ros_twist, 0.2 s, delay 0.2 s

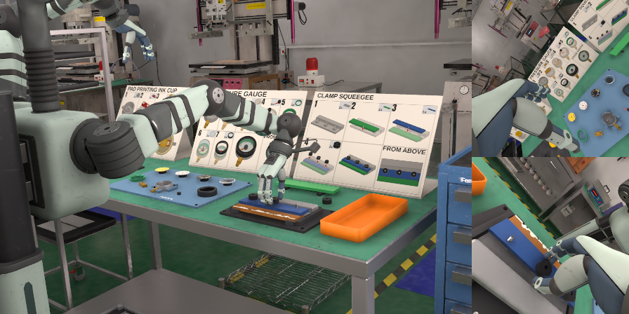R 485 -313 848, 1 -2 -100, -100 4 -1, 34, tips 13 16 104, 20 63 105, 5 63 105, -8 34 55. L 442 124 1218, 0 0 -100, -100 0 0, 81, tips 13 10 103, 18 -89 104, 3 -89 105, -11 -90 102. Base. Camera -610 -1126 1298, 74 63 -24, 64 -77 -6

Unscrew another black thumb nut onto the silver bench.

right_twist: {linear: {x: -0.002, y: -0.004, z: 0.001}, angular: {x: 0.00, y: 0.00, z: -0.09}}
right_gripper: {position: 0.034}
right_thumb: {thumb_x: 0.000, thumb_y: 0.000, thumb_z: 0.000}
right_index: {index_x: 0.000, index_y: 0.000, index_z: 0.000}
right_middle: {middle_x: 0.000, middle_y: 0.000, middle_z: 0.000}
right_ring: {ring_x: 0.000, ring_y: 0.000, ring_z: 0.000}
left_twist: {linear: {x: -0.001, y: -0.004, z: 0.001}, angular: {x: 0.00, y: 0.00, z: 0.00}}
left_gripper: {position: 0.081}
left_thumb: {thumb_x: 0.000, thumb_y: 0.000, thumb_z: 0.000}
left_index: {index_x: 0.000, index_y: 0.000, index_z: 0.000}
left_middle: {middle_x: 0.000, middle_y: 0.000, middle_z: 0.000}
left_ring: {ring_x: 0.000, ring_y: 0.000, ring_z: 0.000}
cmd_vel: {linear: {x: 0.000, y: 0.000}, angular: {z: 0.00}}
